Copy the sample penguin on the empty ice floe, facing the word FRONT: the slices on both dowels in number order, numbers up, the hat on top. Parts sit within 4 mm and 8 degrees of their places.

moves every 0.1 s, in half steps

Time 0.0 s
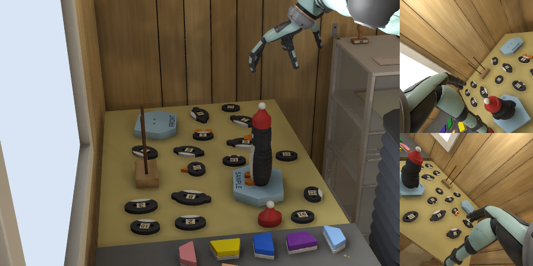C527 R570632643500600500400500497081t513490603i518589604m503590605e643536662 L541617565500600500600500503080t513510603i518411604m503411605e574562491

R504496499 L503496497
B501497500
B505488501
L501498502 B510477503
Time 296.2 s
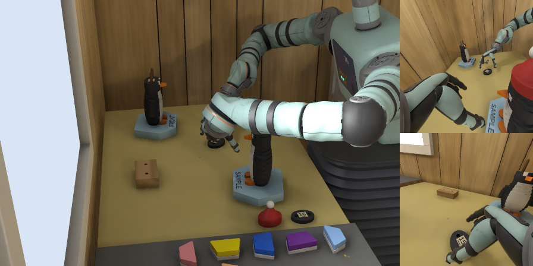C527 R507692628503579438400500496050t513496604i513582605m506536562e552653728 L511664557536587535570500428044t513500604i513423605m505464562e573617488

R504522502496518500500
R502514500498508500500
hold
hold
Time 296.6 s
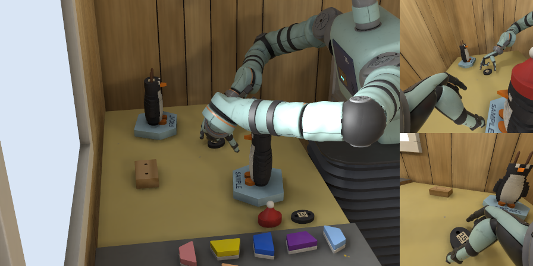C527 R507695628498577437400500504050t513496604i513582605m506536562e554658726 L511664557536587535570500428044t513500604i513423605m505464562e573617489

hold
R502512502t500506500i500495500e498500498 L512502482498508502500t500501500i500498500
R502524502500498500500t500511500i500489500 L525508463496516506500
R502518500t500512500i500489500 L539516443494524508500i500499500
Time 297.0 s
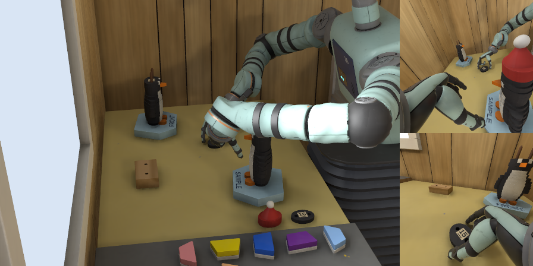C527 R507699628498577437400501503039t513504605i513574606m506536562e554659726 L514666552536588530564500423046t513501604i513421605m505464562e576617487

R502506500t500511500i500489500 L554522427492534510500
Rt500502500i500498500 L566532425492540512500
Rt500506500i500494500m500500499 L574544432492544514500
Rt500509499i501490499m500500497 L583552446492548516500e540494491
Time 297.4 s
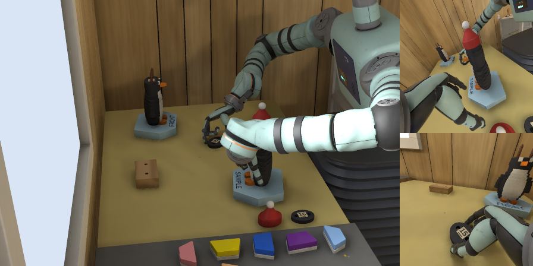C527 R507699628498577437400500503031t513509605i513570606m506536561e555659726 L528675535533593515538501407046t513501604i513421605m505464562e586616484

Rt500510499 L591556462492552516500e536488493
Rt500511499i501488499m500500497 L596550480494554518500
Rm500500497 L600546494496554518500
Rt500512499 L590546502498548516500
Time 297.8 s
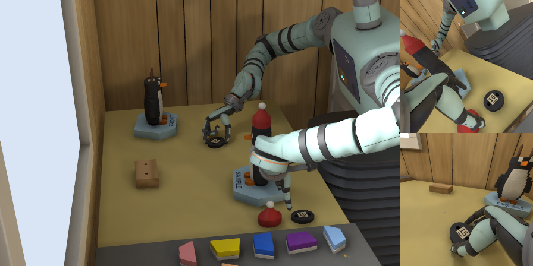C527 R507699628498577437400500503029t513510605i513568606m506536557e555659726 L549687531522598500499500400046t513501604i513421605m505464562e595613482

Rm500500497 L572546504500540512500
L544538503500524506500
R500494500 L520526502500510502500
R498474500500498500500t500511499m500500498 L508514502
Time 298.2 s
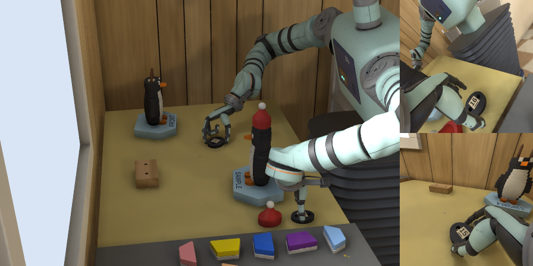C527 R507698628499578437400501503029t513510605i513568606m506536555e555659726 L556695531517598497484500401046t513501604i513421605m505464562e598614482

R490448500500496502500
R468424495500490502500
R444410491500484500500m500501499
R424410490500480498500
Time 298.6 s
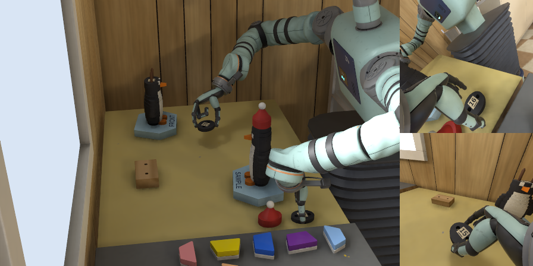C527 R498682627504578437400500494030t513510605i513568606m506537553e548648726 L557695531517598497484500401046t513501604i513421605m505464562e597614481

R412416492500478498500
R412424498500478500500
R420432504500478502500
R426438512500478502500
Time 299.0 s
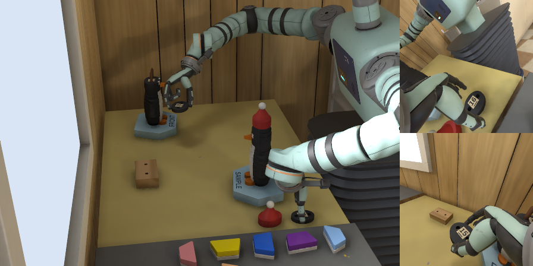C527 R479667627515578439403501477030t513510605i513568606m506537553e540633721 L556695531517598497484500401046t513501604i513421605m505464562e597614482

R428438520500480500500
R423436534500478500500
R419434548498476502500
R421436564498478502500
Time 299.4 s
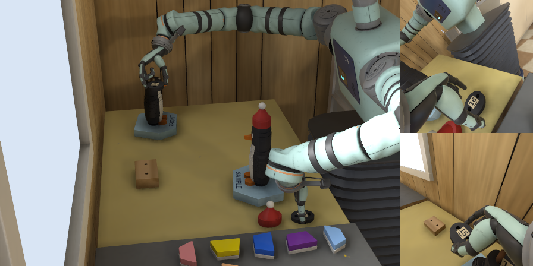C527 R462653636525578442408500461030t513510605i513568606m506537553e534630713 L556695531517598497484500401046t513501604i513421605m505464562e598614481

R426440576500480500500
R440450579500484500500
R456462573500488502500
R479480556502492502500
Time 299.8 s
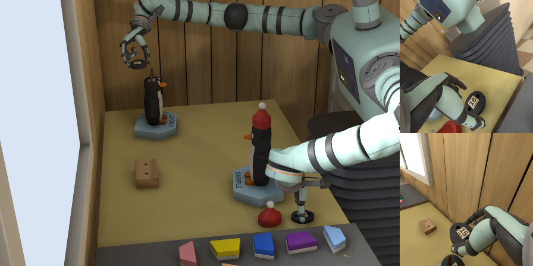C527 R450644652532577445413500450030t513510605i513568606m506537553e527625701 L556695531517598497484500401046t513501604i513421605m505464562e598614482

R499496534502496500500
R506502518
R504500508t502511499i500488499
hold
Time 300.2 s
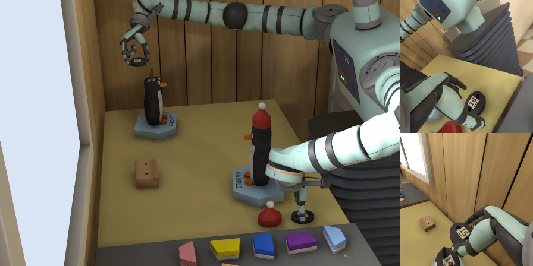C527 R450644656532577446414500449030t513510605i513568606m506537553e527624700 L557695531517598497484500401046t513501604i513421605m505464562e598614482

hold
hold
hold
R506498502
hold
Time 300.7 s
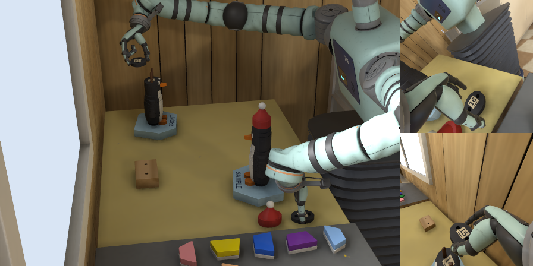C527 R450644656532578446414500449030t514510605i512568606m506537553e527624700 L556695531517598497484500401046t513501604i513421605m505464562e598614482

R506498500
hold
Rt499512499
hold
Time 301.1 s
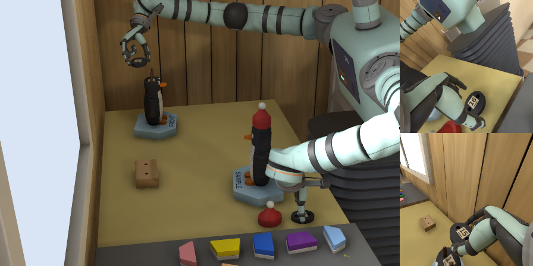C527 R450644656532578446414500449030t514510605i512568606m506537553e527624700 L556695531517598497484500401046t513501604i513421605m505464562e598614482

hold
hold
hold
hold
hold
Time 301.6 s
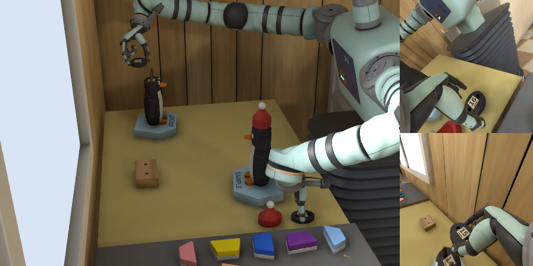C527 R450644656532578446414500449030t513510605i512568606m506537553e527624700 L556695531517598497484500401046t513501604i513421605m505464562e598614482

R516500502500502500500
R528504505500506500500
R540506509500508500500 L502496500
R544508507500508500500
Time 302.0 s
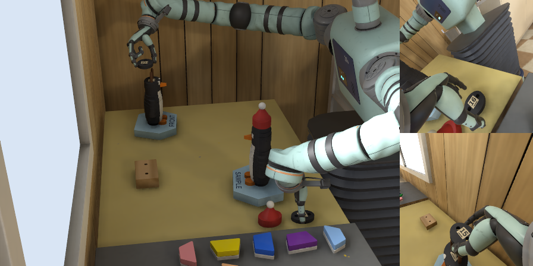C527 R456646656530578445412501453030t513510605i512568606m506537553e532627710 L556695531517598497484500401046t513501604i513421605m505464562e598614482

R534510505498506500500
R518512502
R508514500
R504514500
